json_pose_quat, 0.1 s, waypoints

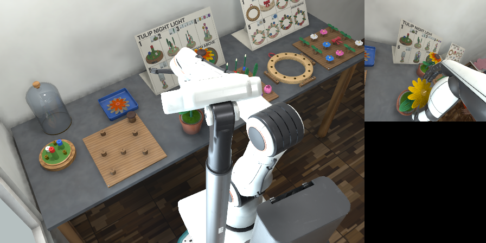R 509 -23 214, 0 0 -100, 82 -57 0, 104, tips 21 2 177, 34 128 178, 9 128 178, -14 61 80, -31 59 72. Base. Camera -375 340 1153, 61 -22 -76, -40 -92 -5
{"arm": {"position": [0.509, -0.023, 0.214], "rotation": [0.001, -0.885, -0.466, -0.002], "gripper": 0.104, "thumb": [0.021, 0.002, 0.177], "index": [0.034, 0.128, 0.178], "middle": [0.009, 0.128, 0.178], "ring": [-0.014, 0.061, 0.080], "little": [-0.031, 0.059, 0.072]}, "base": [0.000, 0.000, 0.000]}

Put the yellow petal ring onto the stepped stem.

{"arm": {"position": [0.508, -0.023, 0.215], "rotation": [-0.002, -0.887, -0.461, -0.002], "gripper": 0.111, "thumb": [0.021, -0.001, 0.177], "index": [0.034, 0.132, 0.178], "middle": [0.009, 0.131, 0.178], "ring": [-0.014, 0.060, 0.080], "little": [-0.030, 0.059, 0.072]}, "base": [0.001, 0.000, 0.000]}
